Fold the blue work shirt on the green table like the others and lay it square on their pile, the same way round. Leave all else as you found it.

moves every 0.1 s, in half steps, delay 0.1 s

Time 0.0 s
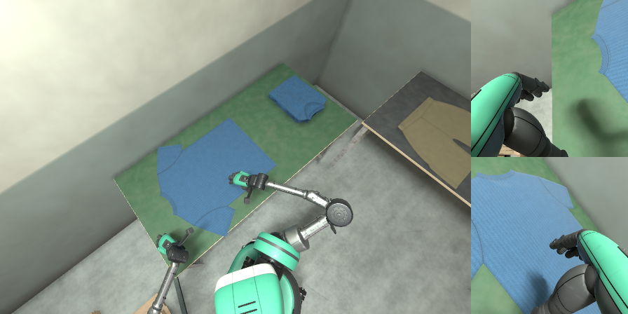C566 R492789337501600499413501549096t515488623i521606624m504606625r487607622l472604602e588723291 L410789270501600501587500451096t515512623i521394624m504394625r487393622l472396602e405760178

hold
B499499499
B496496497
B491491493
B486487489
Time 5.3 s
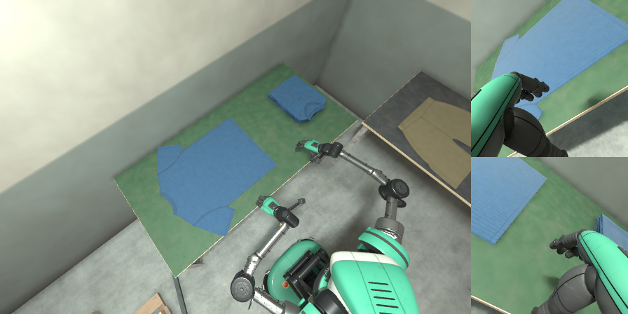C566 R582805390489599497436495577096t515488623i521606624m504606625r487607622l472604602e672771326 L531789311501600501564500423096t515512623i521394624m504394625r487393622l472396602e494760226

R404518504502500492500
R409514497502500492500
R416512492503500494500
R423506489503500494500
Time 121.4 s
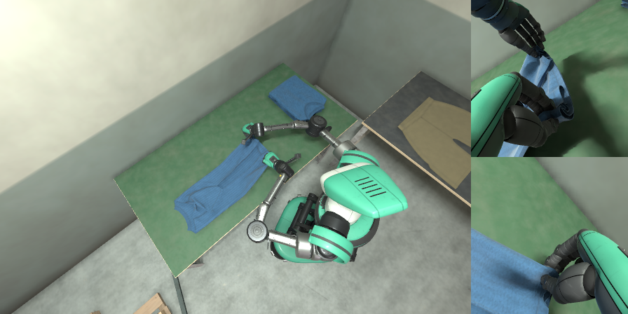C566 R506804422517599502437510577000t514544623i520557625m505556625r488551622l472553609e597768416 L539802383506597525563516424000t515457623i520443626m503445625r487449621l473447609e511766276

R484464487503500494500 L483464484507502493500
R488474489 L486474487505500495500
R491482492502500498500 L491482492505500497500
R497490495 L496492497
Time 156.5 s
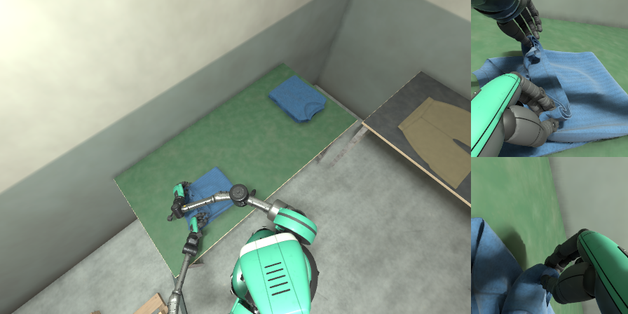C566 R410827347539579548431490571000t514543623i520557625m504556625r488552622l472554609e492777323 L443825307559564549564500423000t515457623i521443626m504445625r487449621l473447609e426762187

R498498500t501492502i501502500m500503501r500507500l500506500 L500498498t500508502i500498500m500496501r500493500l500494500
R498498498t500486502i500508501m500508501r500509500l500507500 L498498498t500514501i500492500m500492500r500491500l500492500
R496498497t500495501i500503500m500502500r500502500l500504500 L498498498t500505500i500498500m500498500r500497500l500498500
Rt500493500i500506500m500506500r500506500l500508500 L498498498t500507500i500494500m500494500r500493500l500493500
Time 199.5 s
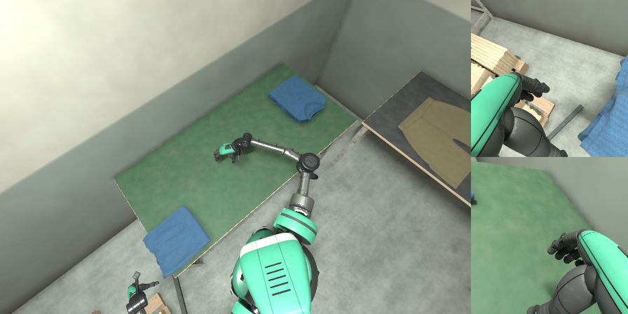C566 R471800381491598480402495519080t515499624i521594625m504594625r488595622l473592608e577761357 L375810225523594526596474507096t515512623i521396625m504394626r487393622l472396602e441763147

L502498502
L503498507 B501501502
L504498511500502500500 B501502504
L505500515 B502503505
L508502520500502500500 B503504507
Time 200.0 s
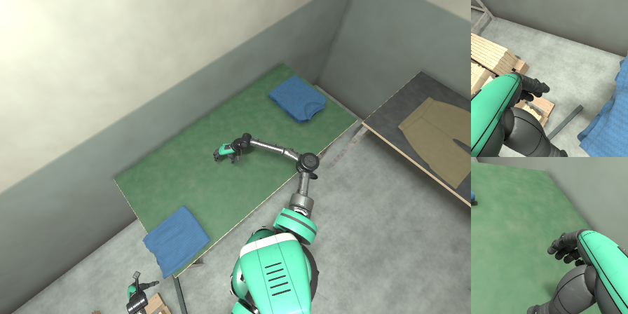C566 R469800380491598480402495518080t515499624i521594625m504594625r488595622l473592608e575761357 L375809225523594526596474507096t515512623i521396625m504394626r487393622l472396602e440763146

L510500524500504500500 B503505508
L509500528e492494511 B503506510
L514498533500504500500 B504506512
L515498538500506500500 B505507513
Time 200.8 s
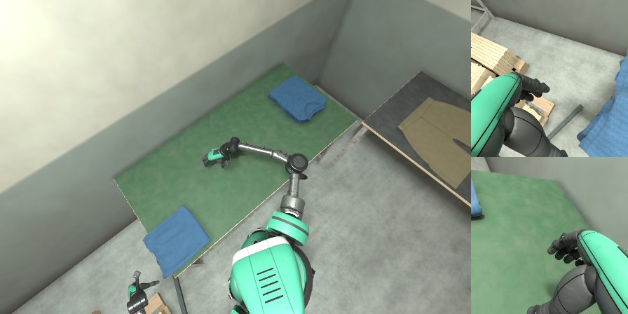C566 R452800371493598480401495511080t515499624i521594625m504594625r488595622l473592608e559761356 L375810225523594526596474507096t515512623i521396625m504394626r487393622l472396602e435763143

L524498556502508500500 B507511519
L521500559502508500500 B507512520
L523502560500508498500e479496533 B507512521
L525498562500508498500e479494535 B508512522
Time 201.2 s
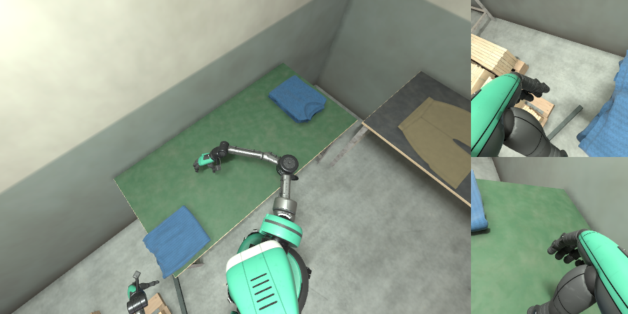C566 R439800363494598479400495505080t515499624i521594625m504594625r488595622l473592608e547761354 L375810225523594526596474507096t515512623i521396625m504394626r487393622l472396602e431763140

L526498564500510500500e479496537 B508513523
L526500566500510500500 B509513523
L526500566500510500500 B509513523
L527500569500508500500 B509513524
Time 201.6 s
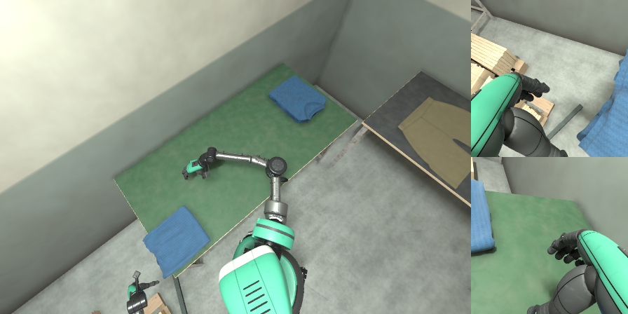C566 R425800353495598479400495498080t515499624i521594625m504594625r488595622l473592608e532761352 L375810225524594526596474507096t515512623i521396625m504394626r487393622l472396602e427763138

L529500571502508500500 B508514525
L529498571502510500500 B508514525
L527498569500510500500e479496545 B509514524
L527498569500510500500e481492543 B509514524
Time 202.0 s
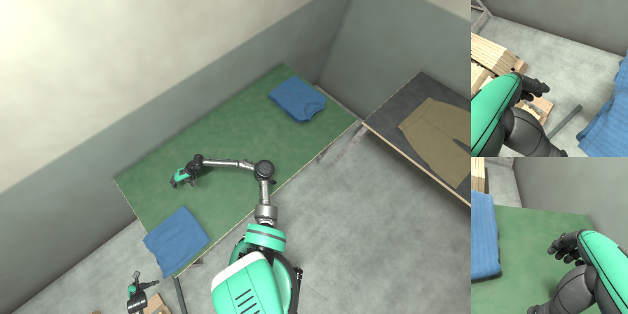C566 R410800340497598479401495491080t515499624i521594625m504594625r488595622l473592608e517761347 L375810225523594526596474507096t515512623i521396625m504394626r487393622l472396602e422763136

L527500570500510500500 B509514525
L527500569500510500500 B509513524
L528500567502510500500 B508513523
L528498567502510500500 B508513523
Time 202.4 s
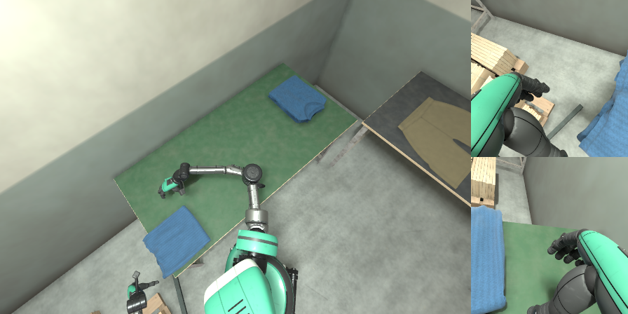C566 R396800328498598479401495484080t515499624i521594625m504594625r488595622l473592608e502761342 L375810225524594526596474507096t515512623i521396625m504394626r487393622l472396602e419763134

L528498565500508500500 B508513523
L525498562500508500500e485494546 B508512522
L523500560500508500500e488494542 B508512521
L523498558500508500500e490496541 B507512520
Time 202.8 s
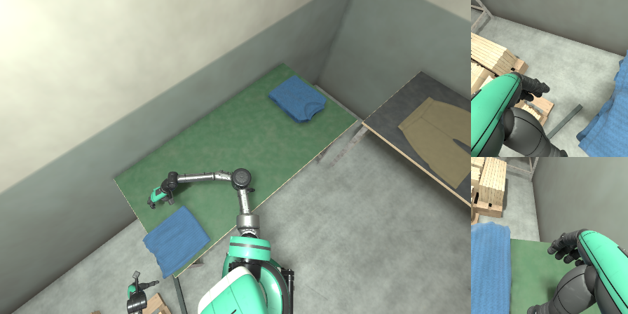C566 R384800314500598479403495477080t515499624i521594625m504594625r488595622l473592608e489761336 L375810225524594526596474507096t515512623i521396625m504394626r487393622l472396602e417763133

L522498555502508500500 B507511519
L521500551502508502500 B507510519
L519498549500506502500 B506509517
L516500544500506500500 B505509515
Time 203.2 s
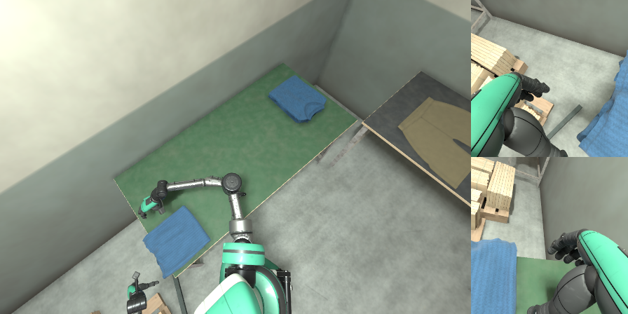C566 R375800303501598479404495471080t515499624i521594625m504594625r488595622l473592608e479761331 L375810225523594526596474507096t515512623i521396625m504394626r487393622l472396602e415763133

L516498542500506500500 B505508514
L515498536500504500500 B505507513
L514498531500504500500 B504506512
L513500529500504500500 B504506510
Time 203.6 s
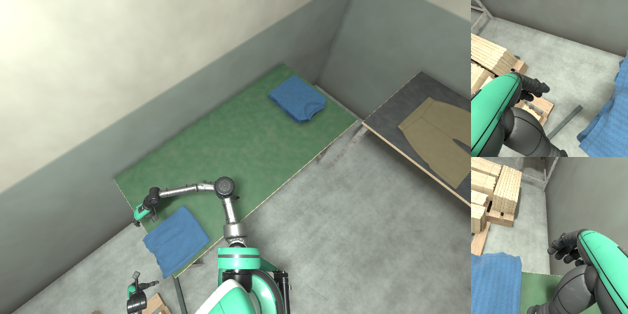C566 R368800293502598479406495467080t515499624i521594625m504594625r488595622l473592608e472761327 L375810225523594526596474507096t515512623i521396625m504394626r487393622l472396602e415763132

L510500524500504500500 B503505509
L506500520e497494514 B503504507
L505498515502502500500 B502503505
L506498511 B501502504
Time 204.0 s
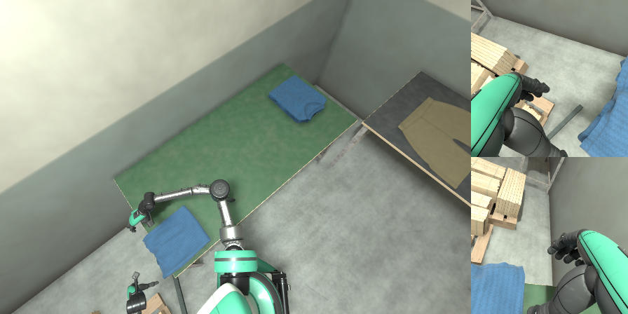C566 R365800289503598479406495465080t515499624i521594625m504594625r488595622l473592608e468761324 L374810224523594526596474507096t515512623i521396625m504394626r487393622l472396602e414762132

L505498507
hold
hold
hold
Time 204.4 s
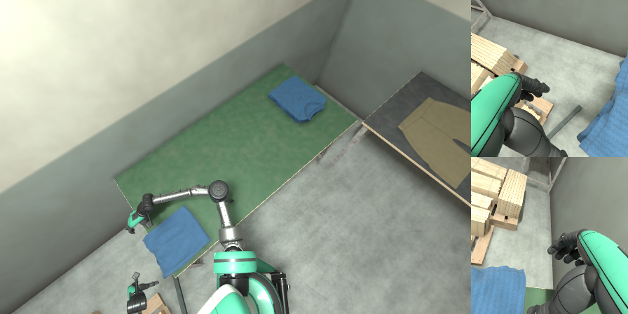C566 R364800288503598479407495465080t515499624i521594625m504594625r488595622l473592608e467761324 L375809225523594526596474507096t515512623i521396625m504394626r487393622l472396602e415762132

hold
L499502496500496498500
L495504493501492496500
L492508490503488493500
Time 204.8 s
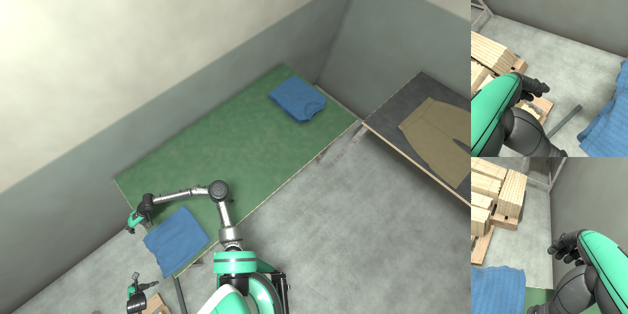C566 R364800288503598479407495465080t515499624i521594625m504594625r488595622l473592608e467761324 L374810224524593527596473510096t515512623i521396625m504394626r487393622l472396602e415763132

L490510488504486491500
L487516485505482487500
L487520483507478485500
L489524484507478485500
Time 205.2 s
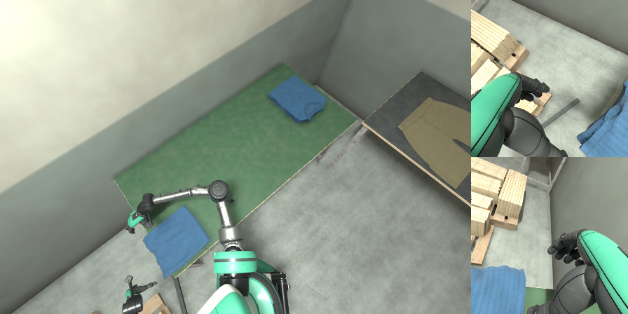C566 R364800288503598479407495465080t515499624i521594625m504594625r488595622l473592608e467761324 L372813221528589535590463521096t515512623i521396625m504394626r487393622l472396602e415766131

L491524486507478485500
L492526488509478483500
L494526491509478483500
L495528493509478483500
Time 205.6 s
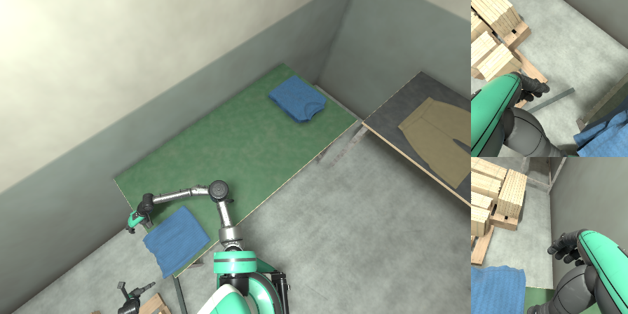C566 R364800288503598479407495465080t515499624i521594625m504594625r488595622l473592608e467761324 L370819219532583545581451533096t515512623i521396625m504394626r487393622l472396602e415770130

L499530496511478484500
L501532496511478484500
L503534496511480484500e505520493
L504536499513480484500
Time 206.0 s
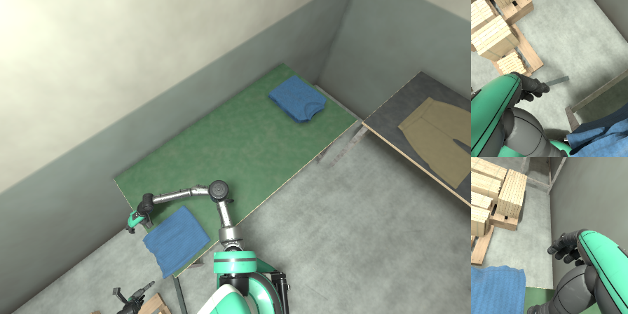C566 R364800288503598479407495465080t515499624i521594625m504594625r488595622l473592608e467761324 L370825219534575557568438540096t515512623i521396625m504394626r487393622l472396602e416775129

L506538501513480486500
L507536503511482486500
L506530503511486488500
L506522503508490491500
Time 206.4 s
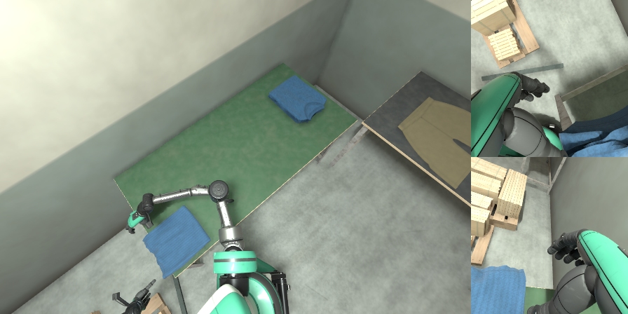C566 R364800288503598479407495465080t515499624i521594625m504594625r488595622l473592608e467761324 L371833220533565568555428542096t515512623i521396625m504394626r487393622l472396602e418781127

L506516501505494495500
L504508501502496498500
hold
hold
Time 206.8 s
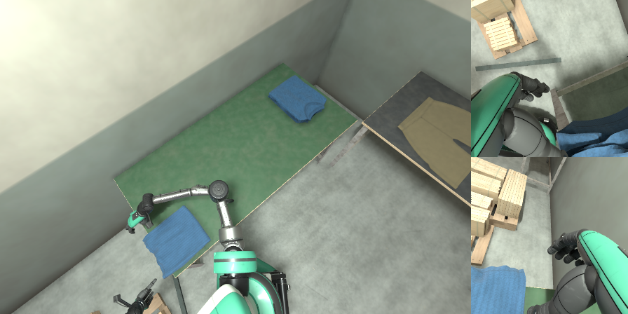C566 R364800288503598479407495465080t515499624i521594625m504594625r488595622l473592608e467761324 L372835220532563571552426542096t515512623i521396625m504394626r487393622l472396602e419783127

R509502496
R518506491502500500500
R529510487504500501500
R538514483506500501500
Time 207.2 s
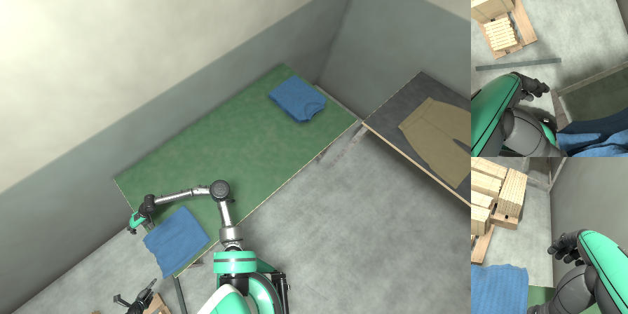C566 R368801286502598480407495465080t515499624i521594625m504594625r488595622l473592608e471761325 L372835220533563571552426542096t515512623i521396625m504394626r487393622l472396602e419783127

R545522480506500501500
R549528477506500503500
R549534477506500501500
R545536478506500501500
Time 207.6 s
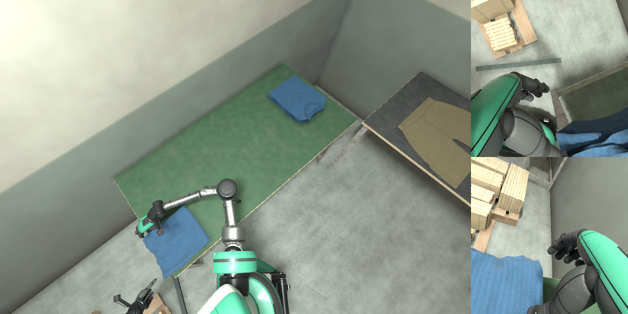C566 R378807282501599485407495465080t515499624i521594625m504594625r488595622l473592608e480761326 L372835220533563570552426542096t515512623i521396625m504394626r487393622l472396602e419783127

R541536479508500502500
R538538481508500500500
R534542482506500499500
R529546485506500499500
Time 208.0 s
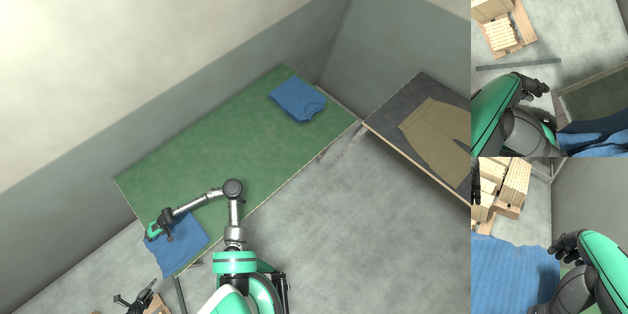C566 R386816278500599490407496465080t515499624i521594625m504594625r488595622l473592608e486761326 L372835220533563571552426542096t515512623i521396625m504394626r487393622l472396602e419783127

R527548487508500500500
R525552487508500500500
R520558490507500497500
R513558494505500497500
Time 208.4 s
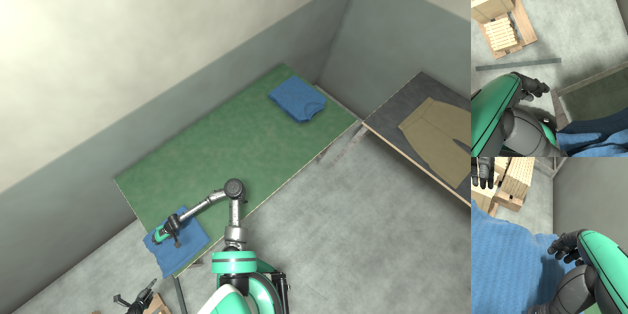C566 R392827275501600496406499465080t515499624i521594625m504594625r488595622l473592608e487761326 L372835220533563570552426542096t515512623i521396625m504394626r487393622l472396602e419783127

R507550497
R502542498502500500500
R500532500
R500522500
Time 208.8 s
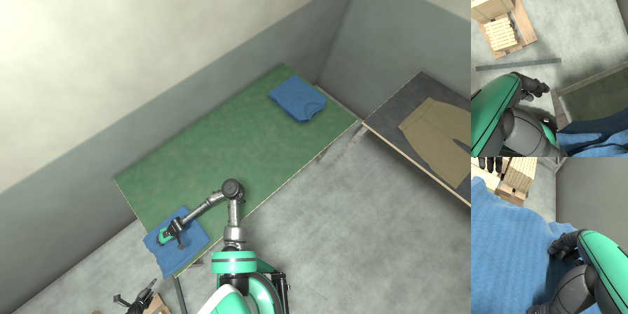C566 R392836275501600497407500464080t515499624i521594625m504594625r488595622l473592608e484762326 L372835220533563570552426542096t515512623i521396625m504394626r487393622l472396602e419783127

R500512500
hold
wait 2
Ri500500501
R502502502
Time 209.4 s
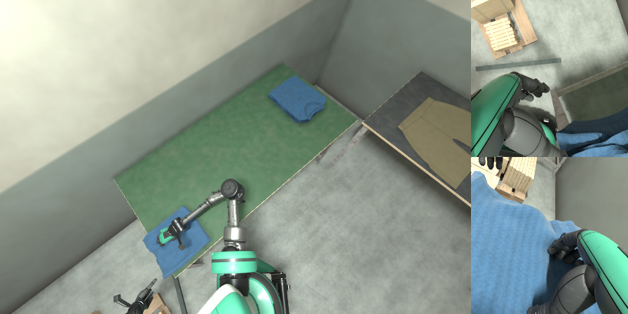C566 R392838275501600497407500464080t515499624i521594625m504594625r488595622l473592608e484762326 L372835220533563570552426542096t515512623i521396625m504394626r487393622l472396602e419783127

R509504506r500500499
R514504511
R518504514m500500501
R519502516r500499500e522500500
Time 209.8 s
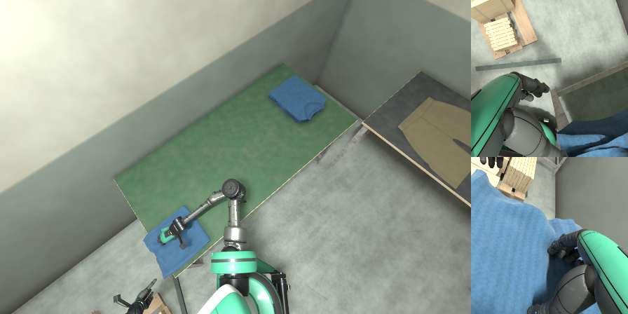C566 R394838277500600497407499464081t515500624i521595626m504596625r488595621l473592608e486761326 L372835220533563571552426542096t515512623i521396625m504394626r487393622l472396602e419783127

R519504516m500498501e526502501
R517504516t500501500i500501500m500499500r500498501l499502499
R518504514t500506501i500499500m500498500r500496501l499501500
R518504514t500510501i500496501m500497500
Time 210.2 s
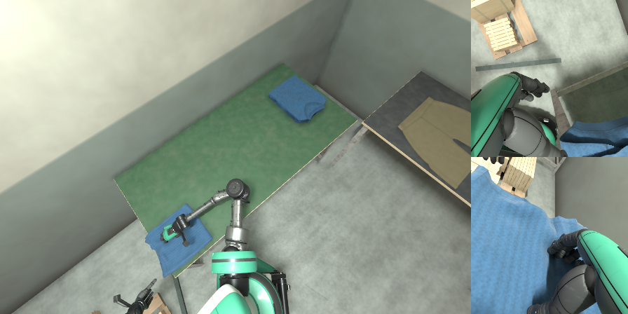C566 R398837279500600497407499464079t516502625i521595626m504597625r488594622l473591608e491761326 L372835220533563571552426542096t515512623i521396625m504394626r487393622l472396602e419783127

R513504509t500510500
Rt499505500i500497500
R504504503t499501500m500497500r500498500l500499500
Ri500498499m500496500r500496500l500497501
Rt499498499i500499499m500497500
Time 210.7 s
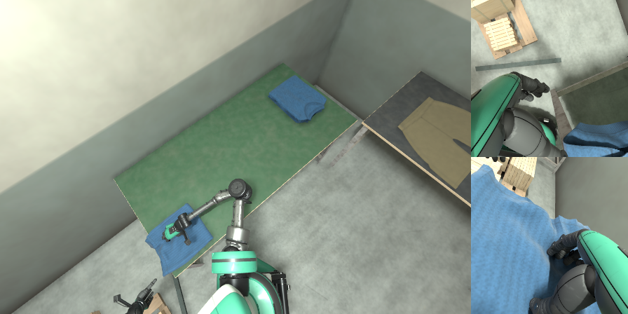C566 R399837280501600497407499464069t516509625i521592626m504594625r488591622l472591608e493761325 L372835220533563571552426542096t515512623i521396625m504394626r487393622l472396602e419783127

hold
Rm500497500r500497500l501498500
Rt499500500i500498500m500496500r500496500l501497500
Rl500498500
Rr500497500l500499500
Rl500499500
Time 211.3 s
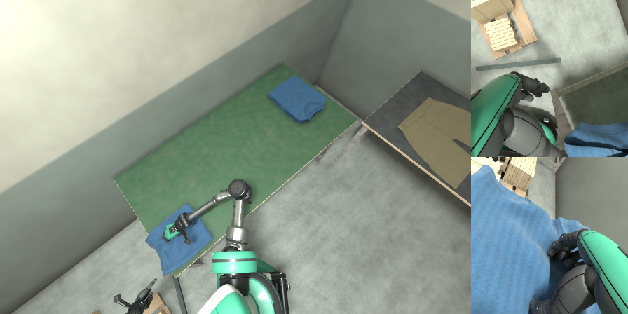C566 R399837281501600497407499464068t516508624i521590625m504592625r488586622l473586609e493761325 L372835220533563571552426542096t515512623i521396625m504394626r487393622l472396602e419783127

Rr500498500
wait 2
R502494500
R502482500498498498500
R498468502m500498500
R494458501498498500500r500499500
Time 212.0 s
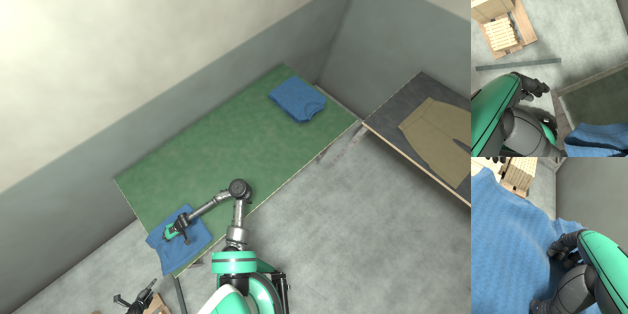C566 R399835281502600496407500464067t515508624i521590625m504590625r488585622l473586609e494761325 L372835220533563570552426542096t515512623i521396625m504394626r487393622l472396602e419783127

R490450498498498500500t500496500m500500501r500506500l500505500
R484444499497496495500t500495500i500501500m500501500l500504500
R471446502498496491500t500493500i500504500m500504500r500508500l500505499
R462450505500496488500t500497500i500502500m500502500r500503500l500503499
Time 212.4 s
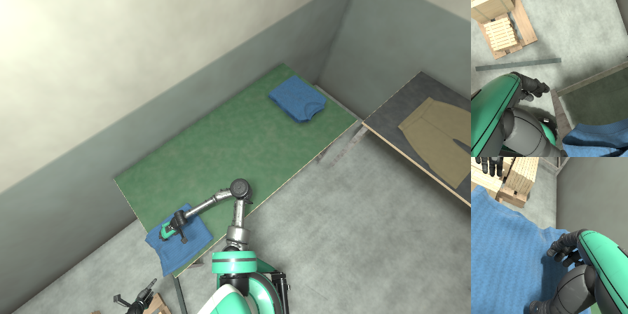C566 R396824281504600495408501462071t515504625i521590625m504590625r488590622l473591609e492761326 L372835220532563571552426542096t515512623i521396625m504394626r487393622l472396602e419783127

R460458506501496486500t500498500i500501500r500502500l500503499
R460466508501496486500r500500499
R468476508502496488500
R477484504502498490500t500501500
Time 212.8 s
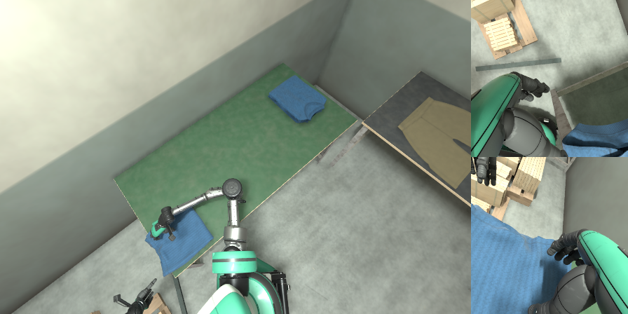C566 R388816282514599496409511459076t515501625i521592625m504592625r488593621l472594607e480761326 L372835220532563570552426542096t515512623i521396625m504394626r487393622l472396602e419783127

R487492502t500501500
Rr500500501
hold
hold
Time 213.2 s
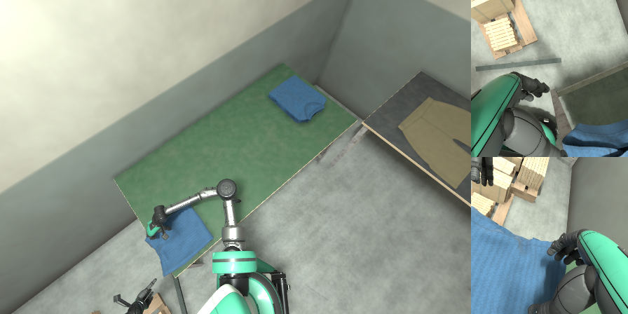C566 R386814283517598496410514459075t515502625i521592625m504592625r488593622l472594607e477761326 L372835220533563570552426542096t515512623i521396625m504394626r487393622l472396602e419783127

L502498502 B500500501
L503500507500502500500 B501500503
L504500511500504500500 B501500506
L505500517500504500500 B501501509
L508500522500504500500 B502501512
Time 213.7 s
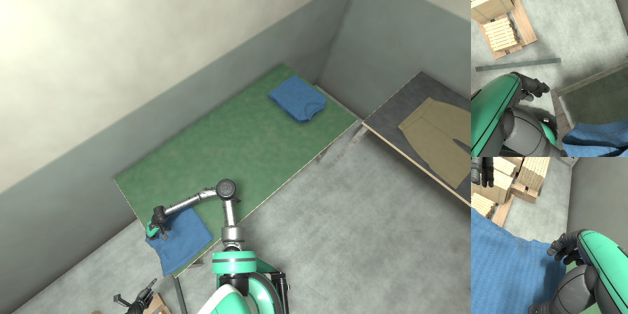C566 R384815281517598497411514457075t515502625i521592625m504592625r488593622l472594607e475761325 L372835221533563570552426542096t515512623i521396625m504394626r487393622l472396602e419783127

L511498527500506500500 B503501514
L510500533500506500500 B503501517
L511500537500506500500 B503501519
L515500538500508500500 B504501520
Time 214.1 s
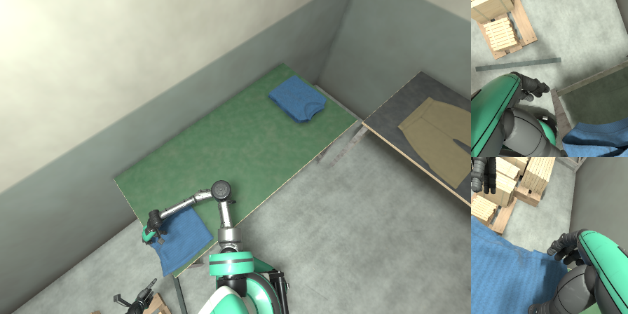C566 R380815275517598497413514453075t515502625i521592625m504592625r488593622l472594607e468761323 L372835220533563570552426542096t515512623i521396625m504394626r487393622l472396602e421783128

L517498540500510500500e492494529 B504501521
L514500542500508500500 B504501523
L514500542500508500500 B504501523
L514498542502508500500 B504501522
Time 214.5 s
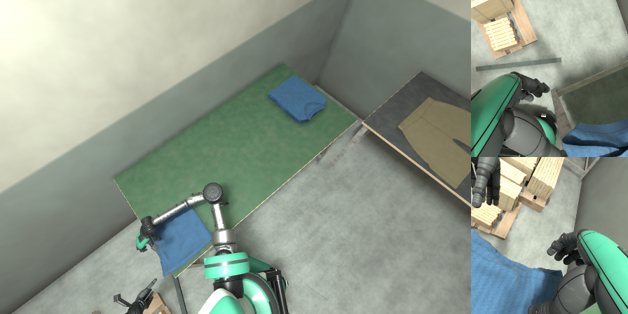C566 R372815265517598499416514447075t515502625i521592625m504592625r488593622l472594607e457762320 L372835220533563570552426542096t515512623i521396625m504394626r487393622l472396602e422783129

L514498542500508500500 B504501522
L515498540500508500500 B504501521
L514498535500508500500 B503501519
L512500531500506500500 B503501517
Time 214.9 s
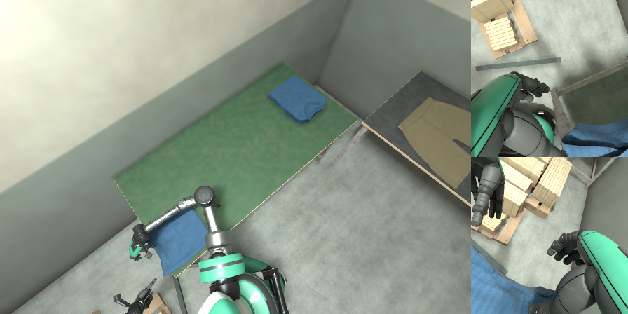C566 R367815258517598500419514442075t515502625i521592625m504592625r488593622l472594607e448762317 L372835220533563571552426542096t515512623i521396625m504394626r487393622l472396602e424783130

L509498526500506500500 B503501515
L508498522 B502501512
L507500518500504500500 B502501509
L504500511 B501500506
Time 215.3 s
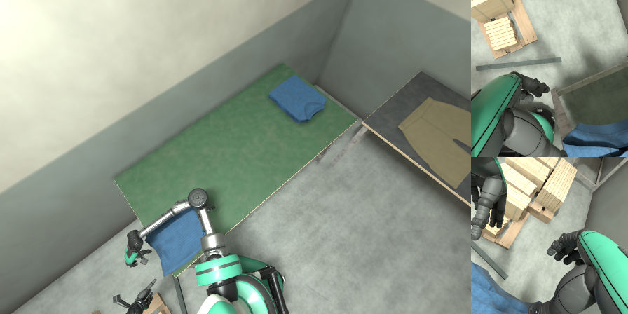C566 R364815252517598501422514439075t515502625i521592625m504592625r488593622l472594607e443762314 L372835220533563571551425542096t515512623i521396625m504394626r487393622l472396602e425783131

hold
L502498502
hold
hold
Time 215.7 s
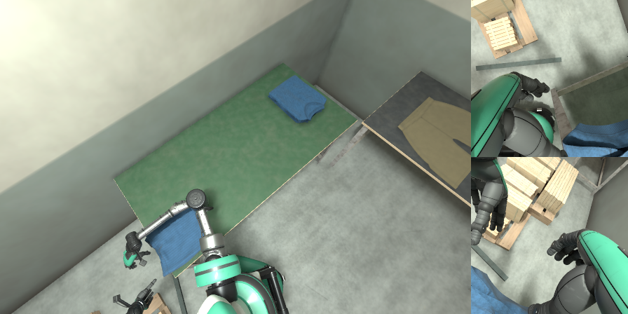C566 R363815251517598501422514439075t515502625i521592625m504592625r488593622l472594607e442762314 L372835220533563570552426542096t515512623i521396625m504394626r487393622l472396602e425783131

R489500504503500496500 L500500500i500499500m500501500r501501500
R478502510503500493500 L500500502t500498501i500501501m500502500r501502500l500502501e495490503
R466504516506500489500 L499500504498502500500t500496501i500503501m500501500
R457508520509500485500 L501498504t500498501i500502501m500501500l500501500
